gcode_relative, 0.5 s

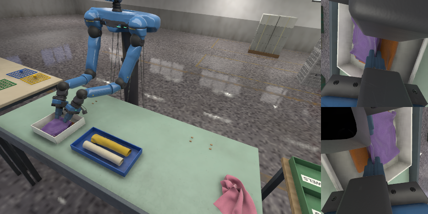R 689 -77 55, 59 17 -79, 81 -1 59, 5. L 687 1 54, 59 -27 -76, -79 1 -61, 4. Base. Camera 1185 913 824, -75 -31 -58, -43 90 8

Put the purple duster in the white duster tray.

T1 G91 G1 X-10.6 Y0.5 Z-9.1 A0.2 B0.8 C0.2 S2.4
T2 G91 G1 X-10.8 Y0.5 Z-8.2 A-0.1 B0.4 C0.1 S0.0
